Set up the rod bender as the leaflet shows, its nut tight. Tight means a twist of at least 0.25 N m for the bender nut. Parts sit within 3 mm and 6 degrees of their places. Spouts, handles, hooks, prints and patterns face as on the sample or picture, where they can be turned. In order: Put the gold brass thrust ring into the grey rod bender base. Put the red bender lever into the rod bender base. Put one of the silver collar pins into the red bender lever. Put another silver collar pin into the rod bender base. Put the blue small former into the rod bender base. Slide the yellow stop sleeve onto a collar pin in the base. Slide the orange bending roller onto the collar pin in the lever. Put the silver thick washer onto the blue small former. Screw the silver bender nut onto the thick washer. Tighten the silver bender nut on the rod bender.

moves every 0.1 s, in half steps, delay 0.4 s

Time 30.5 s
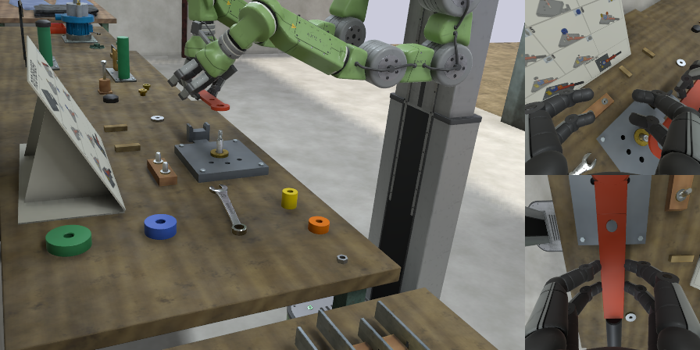C523 R466596608503600493408500460027t518479645i518522646m482522646r482479646e527562648 L458582562433570524534501594047t518532630i518468631m482468630r482531631e571562569

R504516500506500503500
R504530500509500504500e504516495
R503540498509500504500e504520495 Le496498497
R503538498e504518500
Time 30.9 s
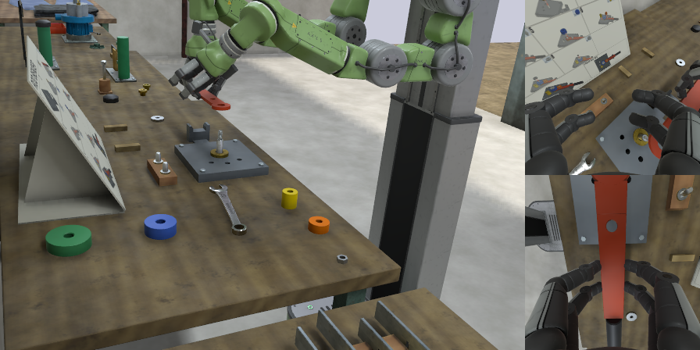C523 R466596608503600494408500460027t518479645i518522646m482522646r482479646e527563648 L458582562433570524534500594047t518532630i518468631m482468630r482531631e570562569

R502524499e503512501 Le497498499
R501510502e501504502
hold
hold
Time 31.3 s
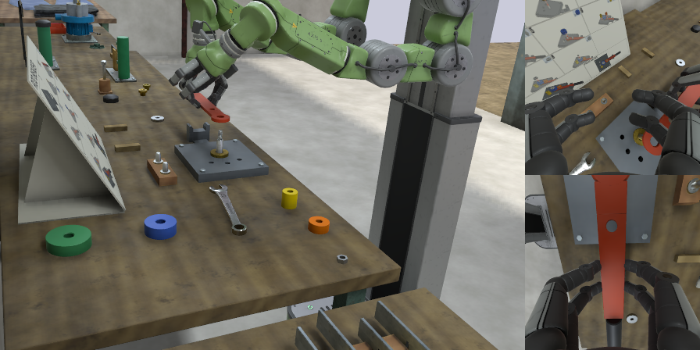C523 R466604608501600499408501460027t518479645i518522646m482522646r482479646e528567647 L458582562433570524534501594047t518532630i518468631m482468630r482531631e571561569

hold
hold
hold
hold
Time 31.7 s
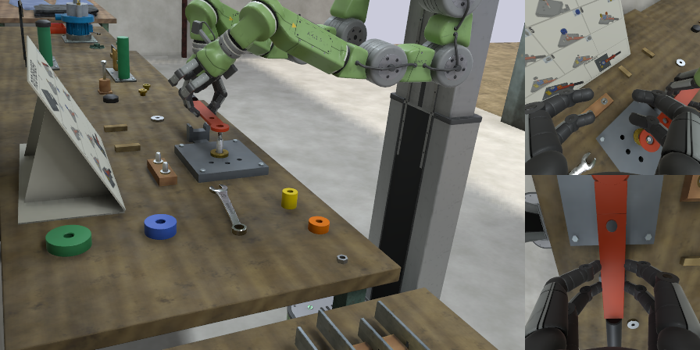C523 R466607608501600499408501460027t518479645i518522646m482522646r482479646e528568647 L458582562433570524534500594047t518532630i518468631m482468630r482531631e571561569

R502496503
hold
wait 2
R503502501498500501500
R504508503497500499500
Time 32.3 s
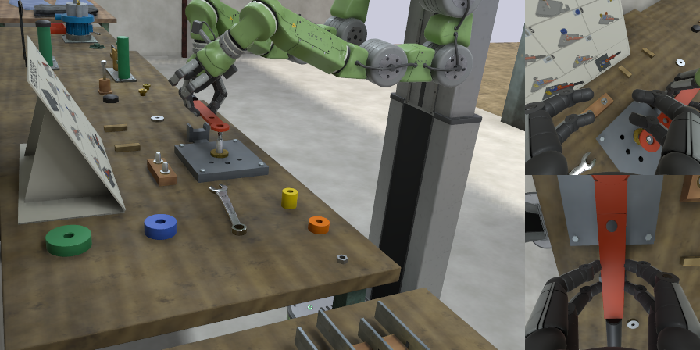C523 R466607608501600499408501460027t518479645i518522646m482522646r482479646e528568648 L458582562433570524534500594047t518532630i518468631m482468630r482531631e571561569

R504518503
R503524501500500500500
R503526501
R503526501
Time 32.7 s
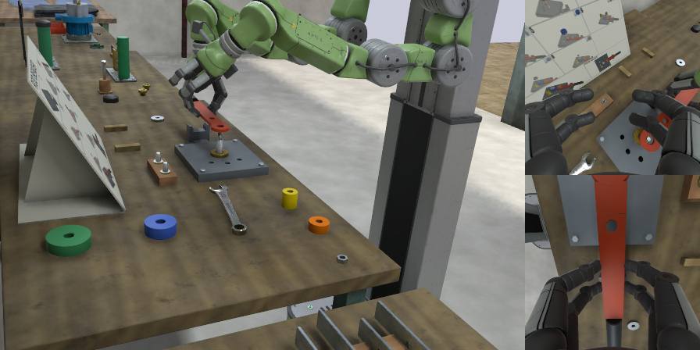C523 R466609608502600497408500460027t518479645i518522646m482522646r482479646e529569648 L458582562433570524534500594047t518532630i518468631m482468630r482531631e571561569

R503526501
R503526501
R503524501
R503520501
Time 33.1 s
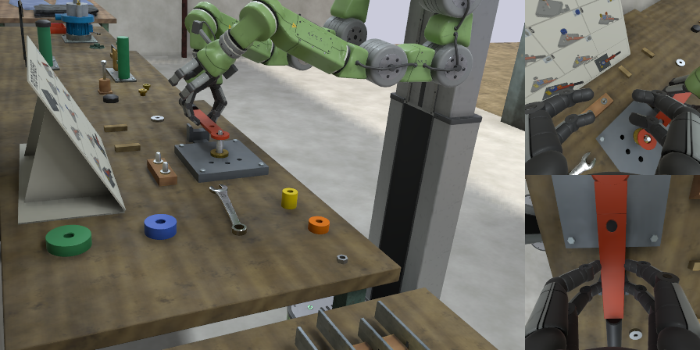C523 R466615608502600496408501460027t518479645i518522646m482522646r482479646e529573649 L458582562433570524534500594047t518532630i518468631m482468630r482531631e571561569

R503514501
R503510501
R503504501
R503498501
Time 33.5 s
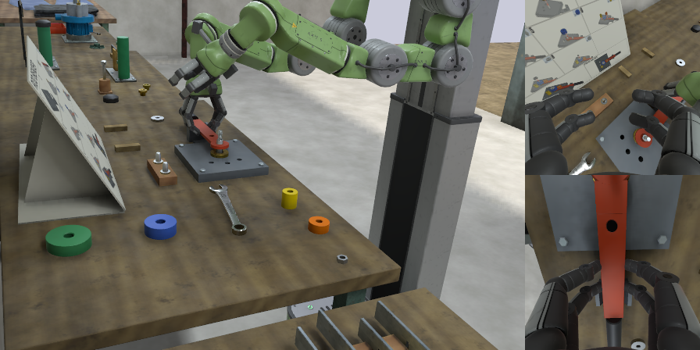C523 R466621608502600496408501460027t518479645i518522646m482522646r482479646e530577649 L458582562433570524534500594047t518532630i518468631m482468630r482531631e571561569

hold
hold
Lt500501502i500498502m500498502r500502502
Lt500510510i500489510m500489510r500511510
Lt500521515i500474516m500474516r500526516
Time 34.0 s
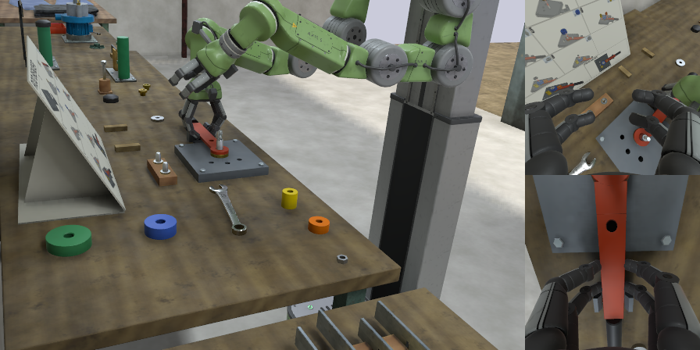C523 R466623608502600496408500460027t518479645i518522645m482522646r482479645e530578649 L458582562433570524534500594047t518532630i518468631m482468630r482531631e571561569

Lt500536514i500468514m500468514r500532514
Li500473507m500473507r500527507
Lt500520501i500481501m500481501r500519501
Lt500509499
hold
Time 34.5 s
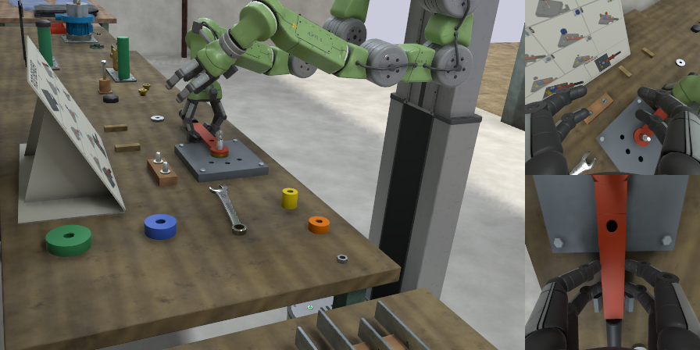C523 R466623608502600496408500460027t518479645i518522645m482522646r482479645e530578649 L458582562433570524534500594091t519552646i518445646m482445645r482555646e571561569

hold
hold
R503498501500498500500t500516493i500475490m500474489r500524490 L497506502500498500500t500491500i500506500m500506500r500494500
Rt500501500i500499500m500499500r500501500 L491516500500496500500t500487500i500512500m500512500r500489500
R503494501t500499500i500501500m500501500r500499500 L486524499500494500500i500512500m500512500r500489500
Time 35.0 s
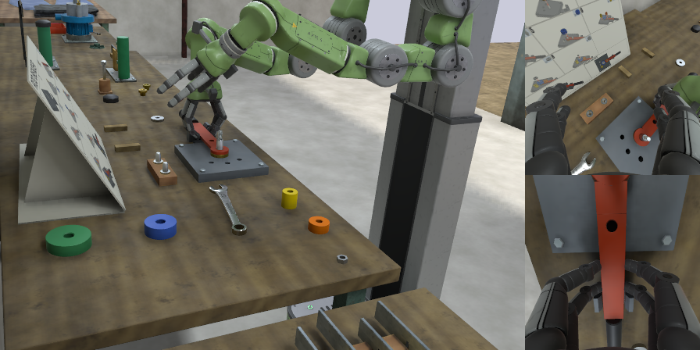C523 R466623608502600496408500460027t518479645i518522645m482522646r482479645e530578649 L458582562433570524534500594126t519574647i518426646m482426646r482574647e571561569

R503492501t500499500i500501500m500502500r500499500 L483526498500494500500t500492500i500511500m500511500r500489500
R502482499t500499500i500501500m500501500r500499500 L481528499500494500500t500494500i500511500m500511500r500489500
R500472500500498500500t500498500i500502500m500502500r500499500 L481528499500494500500t500495500i500512500m500512500r500489500
R497458499497480499500t500493500i500506500m500506500r500493500 L481528499498494501500t500495500i500511500m500512500r500489500
